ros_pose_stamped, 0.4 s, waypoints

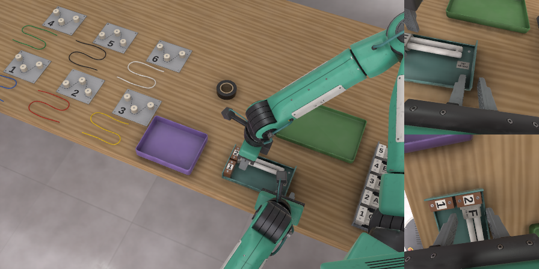R 488 -352 32, 14 3 -99, 21 -98 0, 52. L 345 -315 26, 14 -69 -71, -98 -20 0, 22. Camera 182 247 1229, 32 -42 -85, -81 -58 -2
right_pose: {position: {x: 0.4883, y: -0.3520, z: 0.0323}, orientation: {x: -0.992, y: -0.104, z: -0.071, w: 0.006}}
right_gripper: {position: 0.0522}
left_pose: {position: {x: 0.3449, y: -0.3150, z: 0.0263}, orientation: {x: 0.717, y: -0.582, z: 0.297, w: 0.243}}
left_gripper: {position: 0.0224}

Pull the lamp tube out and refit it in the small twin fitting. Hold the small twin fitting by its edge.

right_pose: {position: {x: 0.4815, y: -0.3543, z: 0.0952}, orientation: {x: -0.991, y: -0.109, z: -0.077, w: 0.007}}
right_gripper: {position: 0.0772}
left_pose: {position: {x: 0.3385, y: -0.2868, z: 0.0776}, orientation: {x: 0.714, y: -0.584, z: 0.300, w: 0.244}}
left_gripper: {position: 0.0624}
